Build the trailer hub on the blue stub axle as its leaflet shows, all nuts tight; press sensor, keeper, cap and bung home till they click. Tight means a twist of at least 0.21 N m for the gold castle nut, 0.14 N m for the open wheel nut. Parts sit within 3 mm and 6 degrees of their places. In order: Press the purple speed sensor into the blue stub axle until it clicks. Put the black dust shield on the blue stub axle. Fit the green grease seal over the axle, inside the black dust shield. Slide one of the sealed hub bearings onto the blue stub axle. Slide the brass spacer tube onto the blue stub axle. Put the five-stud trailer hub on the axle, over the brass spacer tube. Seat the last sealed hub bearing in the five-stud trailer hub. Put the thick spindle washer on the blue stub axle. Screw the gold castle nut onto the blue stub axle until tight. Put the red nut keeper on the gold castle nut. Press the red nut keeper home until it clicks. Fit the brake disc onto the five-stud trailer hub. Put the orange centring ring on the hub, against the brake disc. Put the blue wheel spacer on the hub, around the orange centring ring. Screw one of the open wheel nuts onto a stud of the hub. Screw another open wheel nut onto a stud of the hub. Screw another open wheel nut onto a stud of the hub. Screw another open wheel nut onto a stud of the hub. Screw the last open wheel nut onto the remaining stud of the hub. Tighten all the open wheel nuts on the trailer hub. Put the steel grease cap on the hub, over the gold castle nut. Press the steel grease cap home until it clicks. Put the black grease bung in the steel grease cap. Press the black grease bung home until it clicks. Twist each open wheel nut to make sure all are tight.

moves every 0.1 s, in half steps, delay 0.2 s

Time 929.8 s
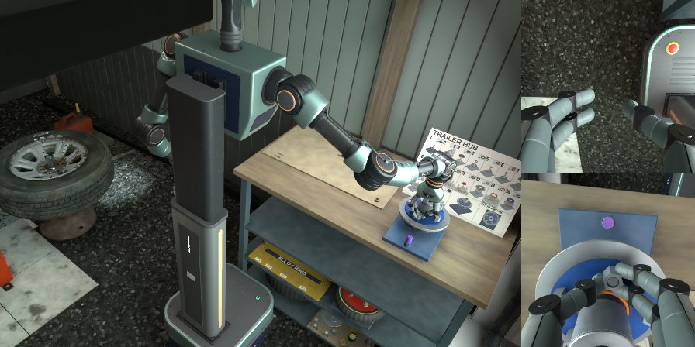C539 R665769533499600501413499549005t500491643i512516647m488511646e597693496 L430848626489599506574512433030t500524645i512477647m488477647e412726583

R500490498t500508496i500491497m500493497
R500482498t500499500i500499500m500501500
R500474498i500501500m500503500
R498468498
R494472499m500501500
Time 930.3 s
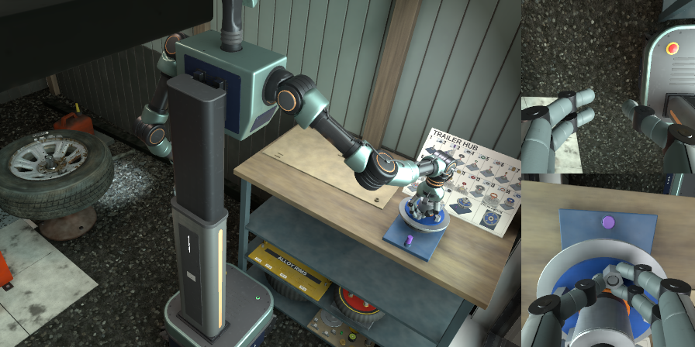C539 R665769534499600501413499549006t500491643i512518647m488510646e597692495 L430848626489599506574512433030t500524645i512477647m488477647e412726583

R496478499
Rt500497501i500497499m500502500
Rt500496502
R498498500t500495502i500498500
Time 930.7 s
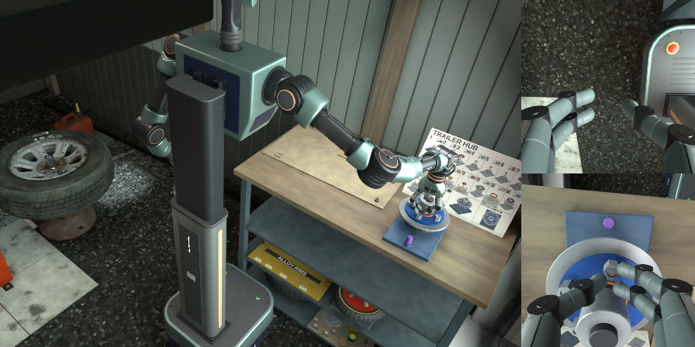C539 R665763533500600500413500549008t500490643i512518647m488512646e599688493 L430848626489599506574512433030t500524645i512477647m488477647e412726583

hold
Rm500501501
hold
R493496504500510498500t500494500i500505500m500506500
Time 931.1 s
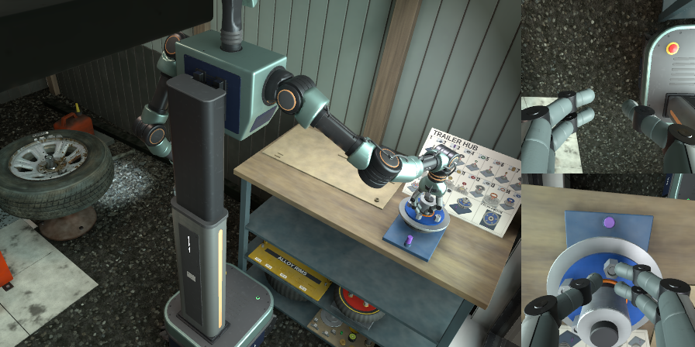C539 R665763533500600500413500549013t500485645i512515647m488514646e599688493 L430848626489599506574512433030t500524645i512477647m488477647e412726583

R484496510500528498500m500505500
R473496516500544500500i500504500
R466494524500556500500
R469494529500562500500
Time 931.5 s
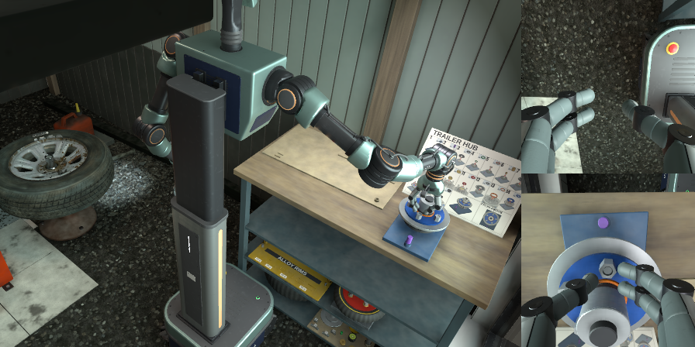C539 R663763535500600500420500560022t500480645i512519647m488519647e598687492 L430848626489599506574512433030t500524645i512477647m488477647e412726583

R477496536500566500500
R486498540500566500500
R493498542500566500500
R499496543500564500500
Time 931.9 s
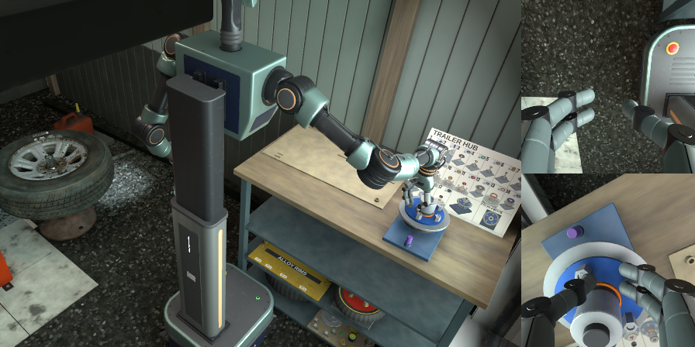C539 R658762541500600500455500589024t500479645i512520647m488520647e598687491 L430848626489599506574512433030t500524645i512477647m488477647e412726583

R505498544500564500500
R511498543500566500500
R518498537500566500500
R524498534500566500500
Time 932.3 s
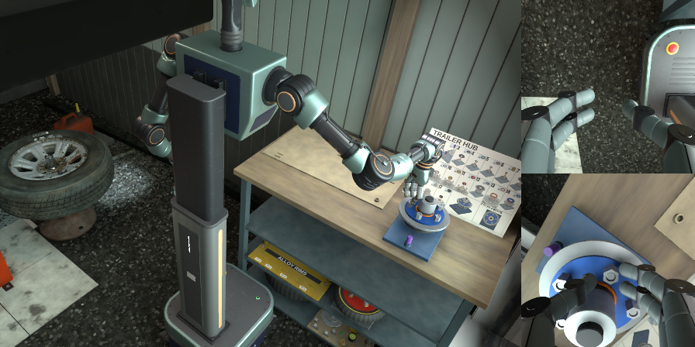C539 R659762550500600500500500600024t500479645i512520647m488520647e597696499 L430848626489599506574512433030t500524645i512477647m488477647e412726583

R529498529500564500500
R534498523500564498500
R536498513500566498500
R536500505500564500500
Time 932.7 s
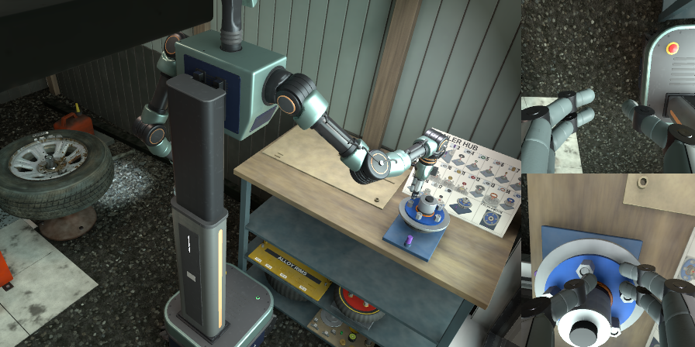C539 R665762557499600500546500589024t500479645i512520647m488520647e598702512 L430848626489599506574512433030t500524645i512477647m488477647e412726583

R534502499500562500500
R526516498500550498500
R514534497500532498500
R503536497500514498500
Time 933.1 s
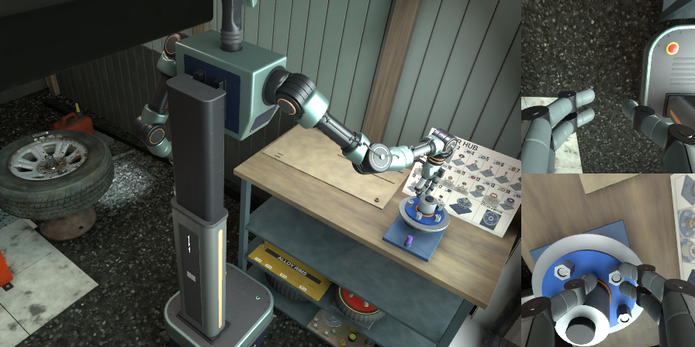C539 R673763558499600500581501559024t500479645i512520647m488520647e601701522 L430848626489599506574512433030t500524645i512477647m488477647e412726583

R500518498
hold
hold
hold
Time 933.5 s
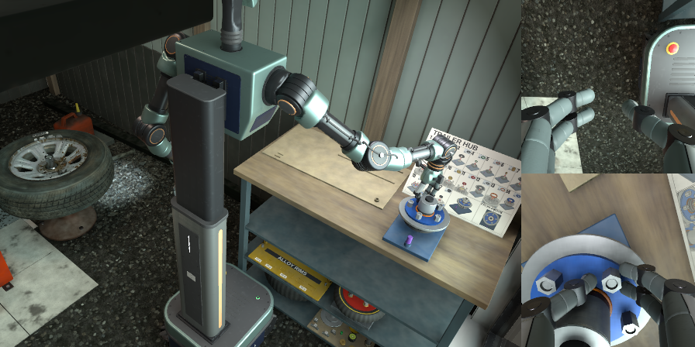C539 R674769558500600500586501551024t500479645i512520647m488520647e602702526 L430848626489599506574512433030t500524645i512477647m488477647e412726583

hold
hold
R498498498500502500500
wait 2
R498496498
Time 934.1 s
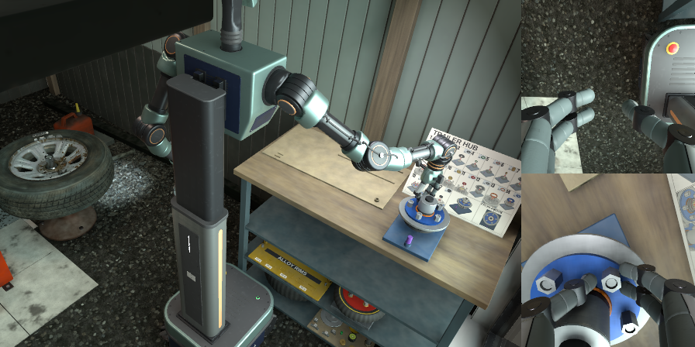C539 R674769557500600500586500550024t500479645i512520647m488520647e602702526 L430848626489599506574512433030t500524645i512477647m488477647e412726583

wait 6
Rt500508500i500495500m500495500
Rt500510500
Rt500504500i500494500m500495500
Rt500504500i500500499m500495500
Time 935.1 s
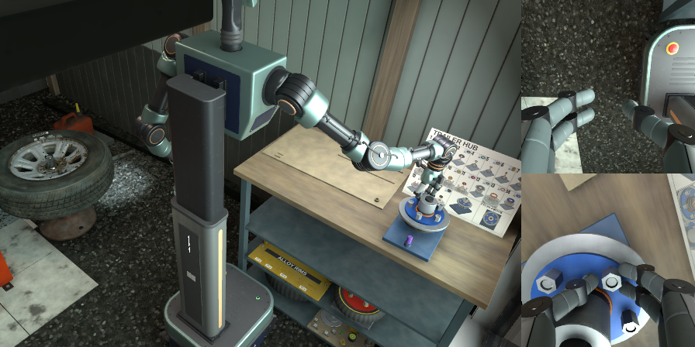C539 R674769557500600500586500550018t500483645i512519647m488518647e602702526 L430848626489599506574512433030t500524645i512477647m488477647e412726583

Rt500501500i500497499m500499500
Rt500515494i500487495m500490496
Rt500525486i500478491m500482491
Rt500526485i500477490m500481491
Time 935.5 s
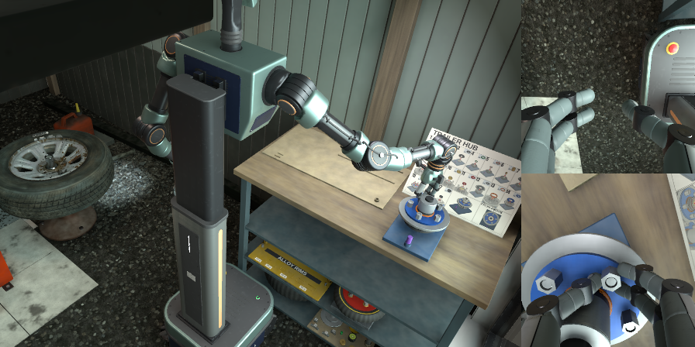C539 R674769557500600500587500550012t500486646i512518647m488514647e602702526 L430848626489599506574512433030t500524645i512477647m488477647e412726583

R498496498i500476490
Rt500524486m500483492
Rt500527483i500475488m500480490
Rt500530480i500472486m500477488
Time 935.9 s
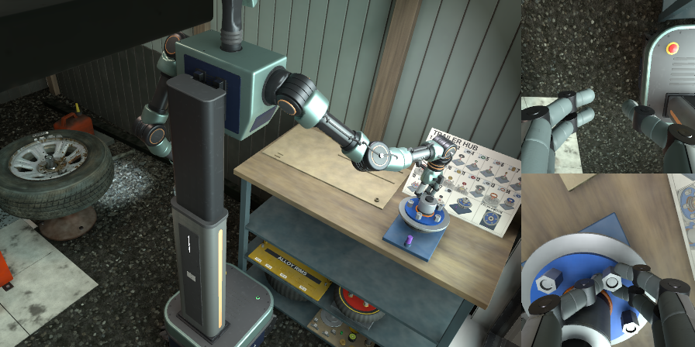C539 R674769557500600500586500550005t500490644i512515646m488510645e602702526 L430848626489599506574512433030t500524645i512477647m488477647e412726583

R496496499500506502500t500532478i500470484m500476487
R496496499500516502500
R496496499500522500500
R496496499500526500500
R496496499500526500500
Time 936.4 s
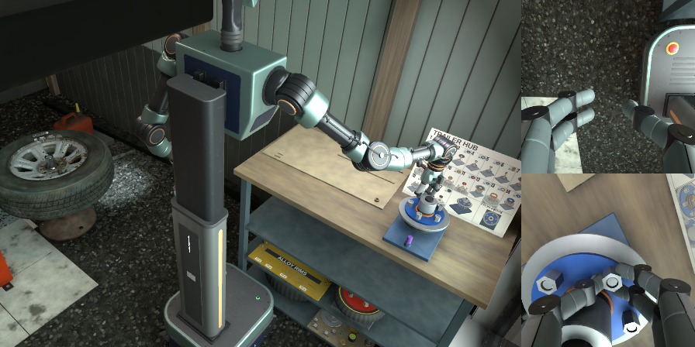C539 R674769557500600500589500546006t500490644i512516646m488511645e602702526 L430848626489599506574512433030t500524645i512477647m488477647e412726583

R494496501500526502500t500528481m500476487
R494496501498526502500
R494496501498526502500t500527482
R494496501500526502500
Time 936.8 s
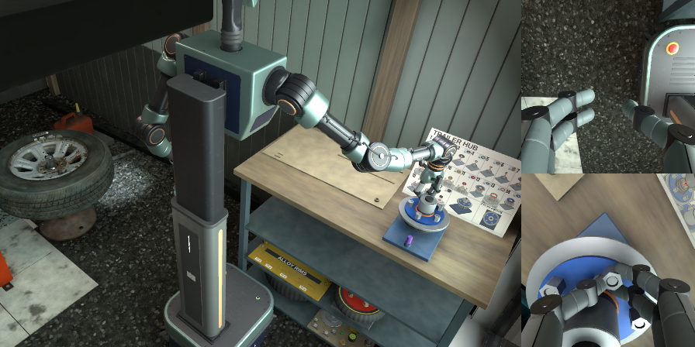C539 R674769557500600500595499530002t500493643i512515646m488510645e601702525 L430848626489599506574512433030t500524645i512477647m488477647e412726583

R494496501500526502500
R497496503498520500500t500525484m500493496
Rt500522486i500472487m500498499
Rt500520488i500473488m500500501
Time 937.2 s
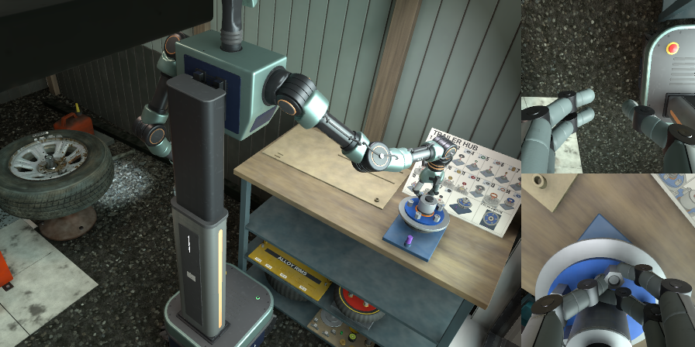C539 R674769557500600500599500512000t500494642i512517646m488493637e602702525 L430848626489599506574512433030t500524645i512477647m488477647e412726583

Rt500519489i500473489
Rt500518490i500474489m500501501
R496494501t500510495i500486495
R496486501t500501500i500499500m500500499
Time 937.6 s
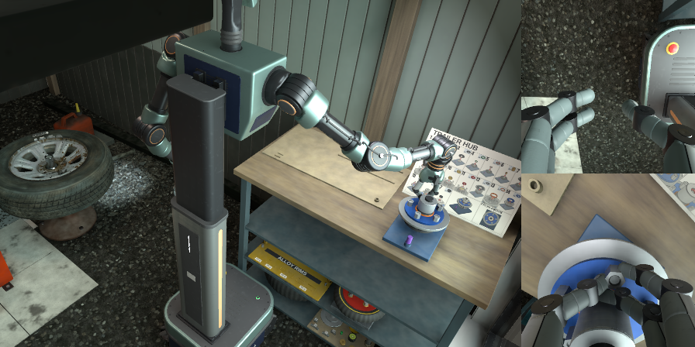C539 R674769557500600500600500508000t500494643i512518647m488494638e602702526 L430848626489599506574512433030t500524645i512477647m488477647e412726583

R496478501t500499500i500500499m500501500
R498472500t500496500i500502500m500504501
R496472499i500501500m500507502
R496476499t500497500
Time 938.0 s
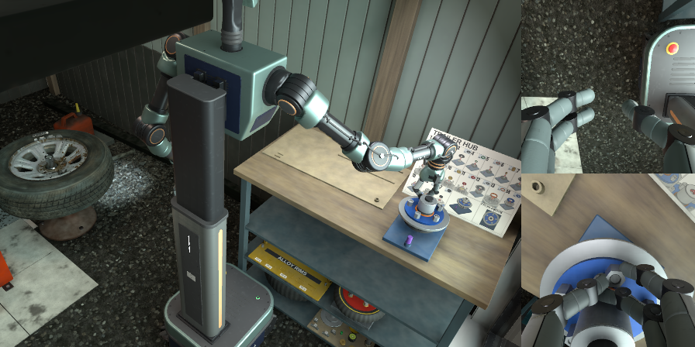C539 R674767557499600500600501508000t500493643i512519647m488494638e602702525 L430848626489599506574512433030t500524645i512477647m488477647e412726583

R498482498t500496502i500498500m500511505
Rt500495502i500495499m500513506
Rt500495502m500513506
Rm500509504
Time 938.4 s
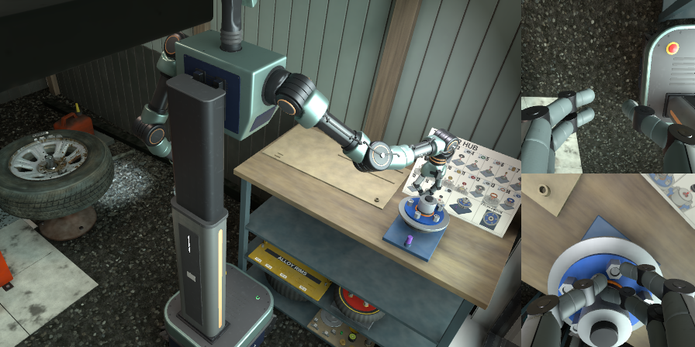C539 R674763558499600499600501508003t500489643i512520647m488500640e602701524 L430848626489599506574512433030t500524645i512477647m488477647e412726583

hold
R496482499t500494500i500504500m500508501
R498456498t500494500m500507501
R502442481
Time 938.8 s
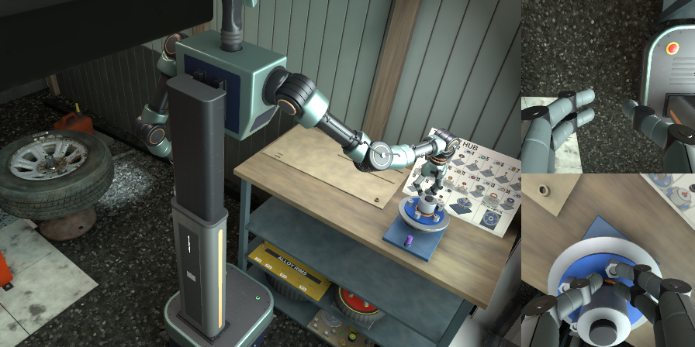C539 R674763557499600499600501508012t500485645i512516646m488513646e602701524 L430848626489599506574512433030t500524645i512477647m488477647e412726583

R505450450502500500500
R510468422
R514484403
R514500403
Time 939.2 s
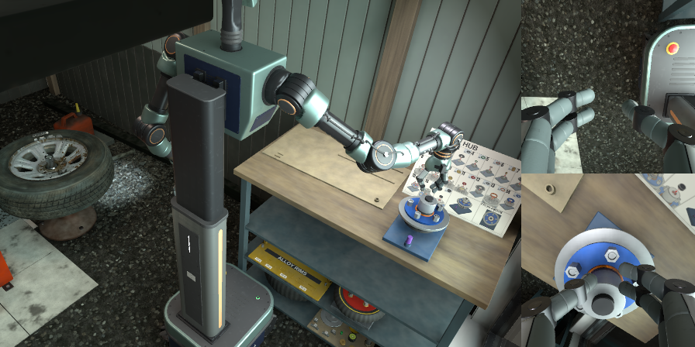C539 R675754553500600500600500508023t500479645i512520647m488519647e604697518 L430848626489599506574512433030t500524645i512477647m488477647e412726583

R512516415
R507536439
R502560473
R499570494
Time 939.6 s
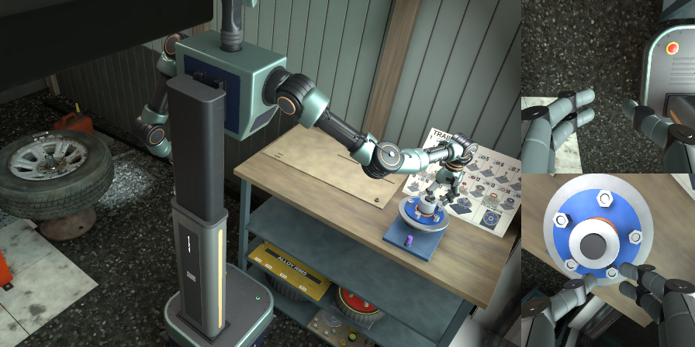C539 R678754534499600500600500508023t500479645i512520647m488519647e604690506 L430848625489599506574512433030t500524645i512477647m488477647e412726583

R497562503500500498500
R498540500
R498518498
hold
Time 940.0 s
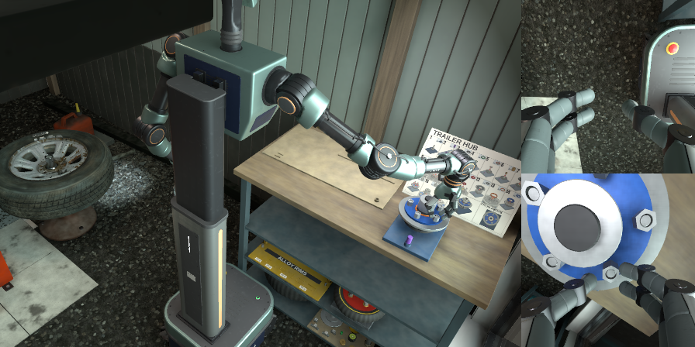C539 R678767530500600501600500508024t500479645i512520647m488519647e603695509 L430848626489599506574512433030t500524645i512477647m488477647e412726583

R496496501
hold
hold
hold
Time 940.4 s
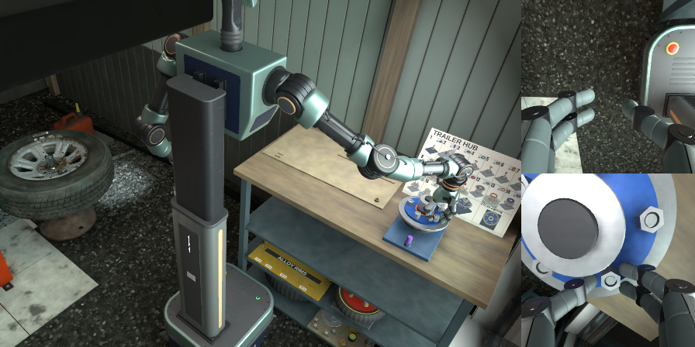C539 R678770530500600500600500508024t500479645i512520647m488519647e603696511 L430848626489599506574512433030t500524645i512477647m488477647e412726583

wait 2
Ri500499500m500499500
Rt500509500i500491500m500495500
Ri500495500
Rt500505500i500501500m500495500
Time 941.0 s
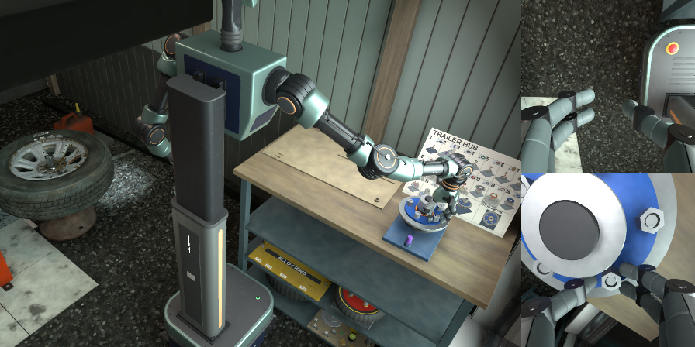C539 R678769530500600500600500508024t500479645i512520647m488519647e602696511 L430848626489599506574512433030t500524645i512477647m488477647e412726583

Rt500504500m500495500
Rt500506497i500494498m500495498
Rt500516493i500484495m500489495
Rt500524487i500477491m500483491
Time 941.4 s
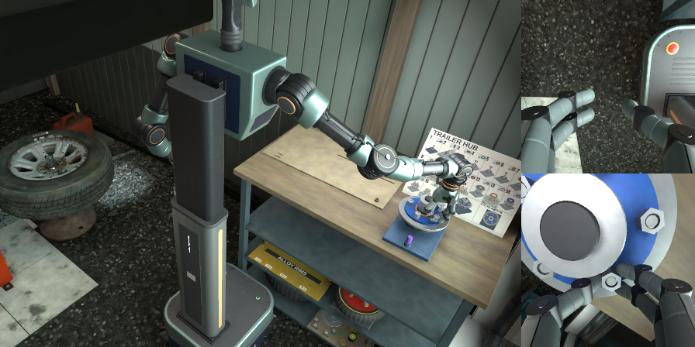C539 R678769530500600500600500508012t500486646i512518647m488514647e602696511 L430848626489599506574512433030t500524645i512477647m488477647e412726583

Rt500524486i500478491m500483492
Rt500523487m500486494
hold
Rt500522487
Rt500525485i500476489m500484492
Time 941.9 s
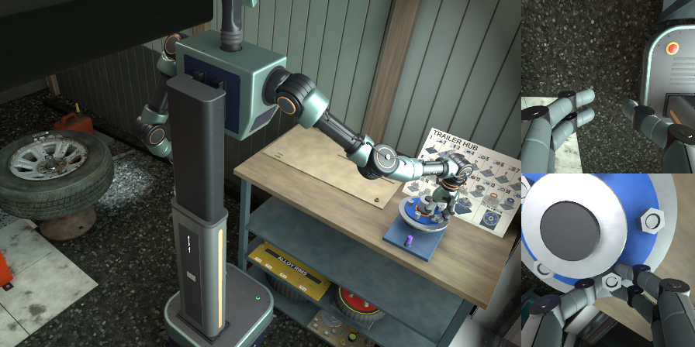C539 R678770531500600500600500508005t500490644i512515646m488509645e602696510 L430848626489599506574512433030t500524645i512477647m488477647e412726583

R500496498500508500500t500527483i500473487m500482491
R500496498500520500500t500530480i500471485m500480489
R498496498500528500500i500471486m500480490
R498496498500530500500m500479489
R500496498500524500500m500478488
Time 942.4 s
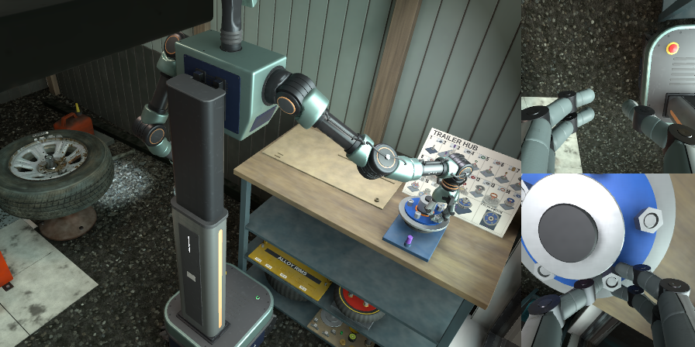C539 R678769531500600500600500502006t500489644i512515647m488509645e602696511 L430848626489599506574512433030t500524645i512477647m488477647e412726583

hold
Rt500528482i500473486m500480489
hold
Rt500527483i500474487m500481490
